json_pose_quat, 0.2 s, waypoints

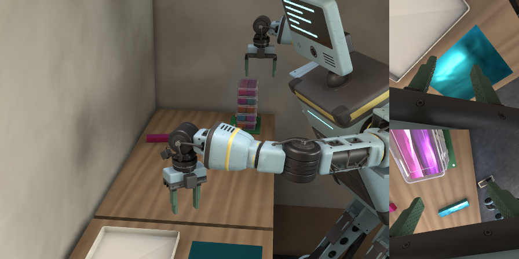R 106 -657 274, -1 0 -100, -92 40 1, 102. L 657 165 158, -1 0 -100, -99 -17 1, 55. Base. Camera 1021 1536 950, -25 -89 -37, -96 27 0
{"right": {"position": [0.106, -0.657, 0.274], "rotation": [0.003, 0.548, -0.837, -0.002], "gripper": 0.102}, "left": {"position": [0.657, 0.165, 0.158], "rotation": [0.003, 0.766, -0.643, -0.005], "gripper": 0.055}, "base": [0.000, 0.000, 0.000]}

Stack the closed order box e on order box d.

{"right": {"position": [0.101, -0.612, 0.273], "rotation": [0.001, 0.548, -0.837, -0.004]}}
